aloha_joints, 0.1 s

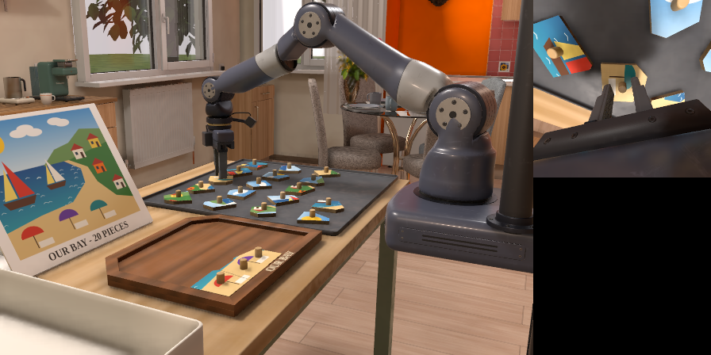R joints 8 67 45 0 68 -56, 676 -84 30, -1 0 -100, -74 67 1, 30. Torso joints 505. Base. Camera -79 1138 376, 44 -87 -24, -89 -45 0
[0.136, 1.170, 0.792, 0.001, 1.189, -0.971, 0.27, 0.505, 0.000, 0.000, 0.000]

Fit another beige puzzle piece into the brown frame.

[0.136, 1.168, 0.796, 0.003, 1.183, -0.972, 0.27, 0.505, 0.000, 0.000, 0.000]
